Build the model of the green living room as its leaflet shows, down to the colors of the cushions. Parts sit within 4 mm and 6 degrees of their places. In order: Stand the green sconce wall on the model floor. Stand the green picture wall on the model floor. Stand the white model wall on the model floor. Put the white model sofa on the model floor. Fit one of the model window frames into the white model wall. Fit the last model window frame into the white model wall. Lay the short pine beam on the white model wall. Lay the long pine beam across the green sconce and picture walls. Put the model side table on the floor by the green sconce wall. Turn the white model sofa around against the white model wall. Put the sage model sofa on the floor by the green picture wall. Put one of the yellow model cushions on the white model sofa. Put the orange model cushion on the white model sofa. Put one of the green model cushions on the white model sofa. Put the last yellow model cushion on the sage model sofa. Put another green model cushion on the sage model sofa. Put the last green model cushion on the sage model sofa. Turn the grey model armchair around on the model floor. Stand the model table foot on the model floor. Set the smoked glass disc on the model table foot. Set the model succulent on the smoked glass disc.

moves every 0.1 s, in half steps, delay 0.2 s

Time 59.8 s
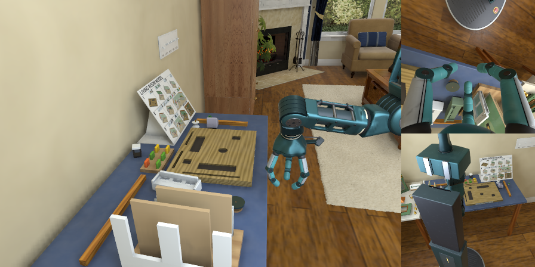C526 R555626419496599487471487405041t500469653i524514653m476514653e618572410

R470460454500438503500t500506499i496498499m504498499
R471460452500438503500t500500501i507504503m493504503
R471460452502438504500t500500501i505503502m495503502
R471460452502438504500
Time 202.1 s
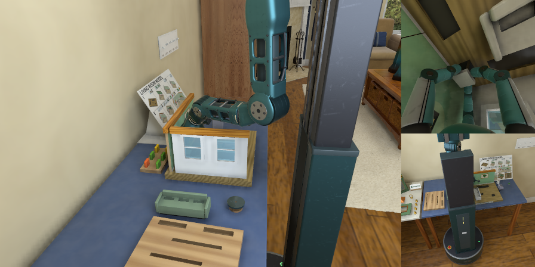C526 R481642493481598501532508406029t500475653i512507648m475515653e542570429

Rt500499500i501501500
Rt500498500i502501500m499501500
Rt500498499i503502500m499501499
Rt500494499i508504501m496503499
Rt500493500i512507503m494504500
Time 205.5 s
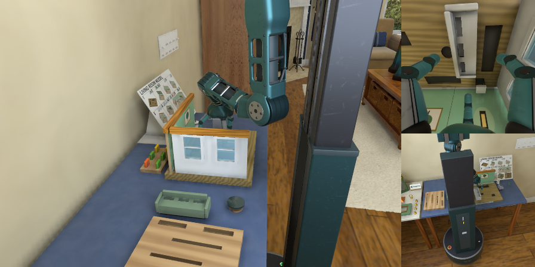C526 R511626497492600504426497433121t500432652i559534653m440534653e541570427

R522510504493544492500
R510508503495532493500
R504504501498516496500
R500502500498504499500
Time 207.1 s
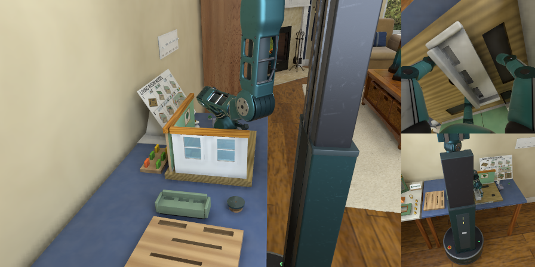C526 R518642499500600500405500470121t500432652i559534653m440534653e534571437

hold
Rt500512500i488493501m508495500
hold
Rt500510500i488493501m508495500
Rt500508500i488493500m506497500
Rt500510499i488493499
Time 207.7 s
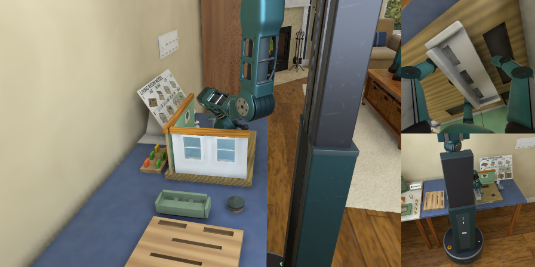C526 R518642499500600500405500470101t500442652i550529654m447531653e534571437

Rt500510499i488493499
Rt500507499i489494499
Rt500502499i489493498
Rt500497500m502499499
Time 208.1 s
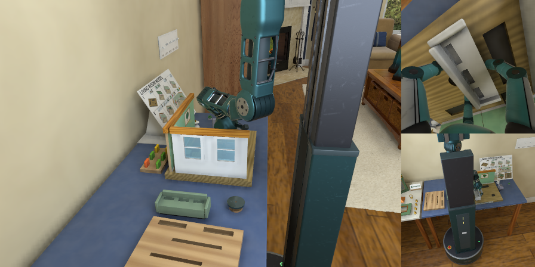C526 R518642499500600500405500470084t500450651i538522654m451528653e534571437

Rt500491501i489494498
Rt500489502m503498499
R500500500t500490501m504498499
Rt500493501m506497500
R500496500
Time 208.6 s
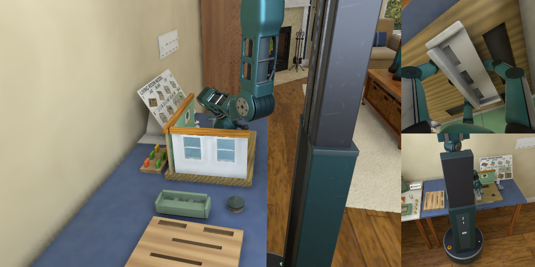C526 R518642499500600500405500470090t500440653i536521653m450529652e534571437

R500490500
R500484500
R500482500
R500480500
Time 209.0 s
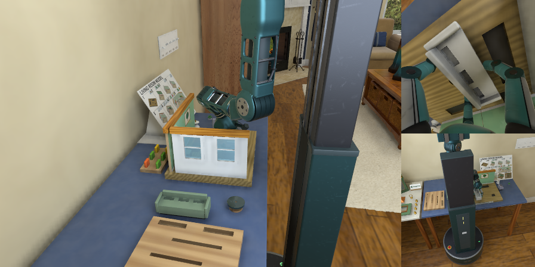C526 R518640499500600500405500470092t500435653i536521653m452528652e534571437

R500478500
hold
R500496500
hold
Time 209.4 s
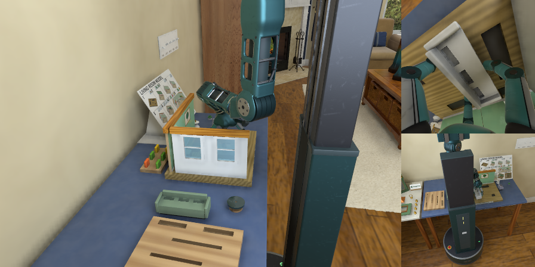C526 R518637499500600500405500470092t500435653i536521653m452528652e534571436

hold
R499492504502514504500
R497486510503528510500
R493480525504542514500
R488478541508552516500
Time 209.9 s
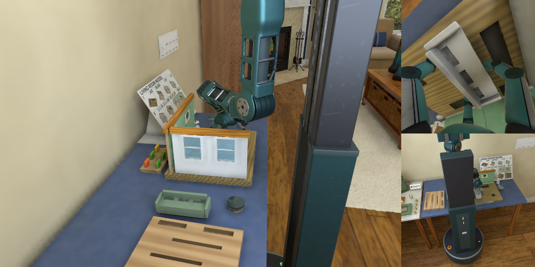C526 R518635500497600502402497480092t500435653i536521653m452528652e534571437

R483480558508556519500
R479484565508558519500
R477486571508558519500
R478486574510558520500
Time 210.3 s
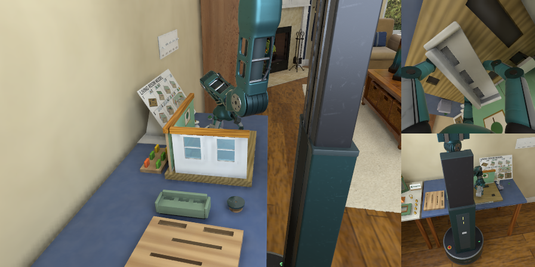C526 R515631510487599510402485516092t500434653i536521653m452528652e531571444

R477488571508558522500
R477490565507560521500
R478492557504560518500
R480494545502560517500
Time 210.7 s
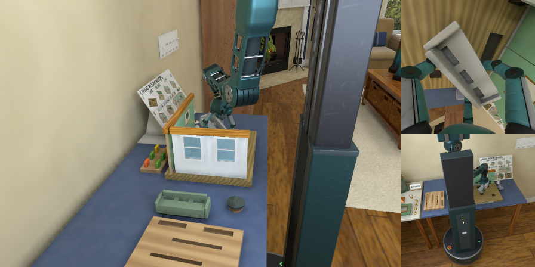C526 R508629528479594526426468559092t500434653i536521653m452528652e527567460

R482498529499560517500
R486500514496560518500
R490500497495560516500
R494502482493560515500
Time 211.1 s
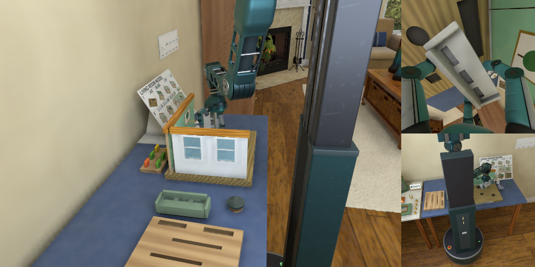C526 R505628535481592534460461583092t500434653i536521653m452528652e526566466

R500504464490560513500
R504506452487560510500
R510508442483560509500
R513508431481560508500
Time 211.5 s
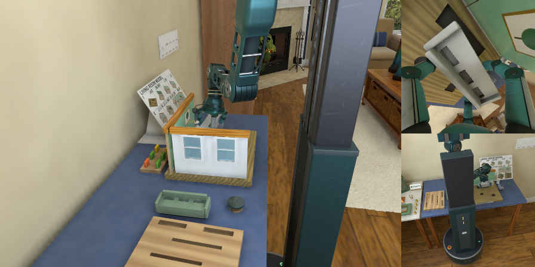C526 R504629530488593535505465594092t500434653i536521653m452528652e528567463

R518506422479560507500
R519506418477558507500
R518506415473556505500
R515506416472556503500
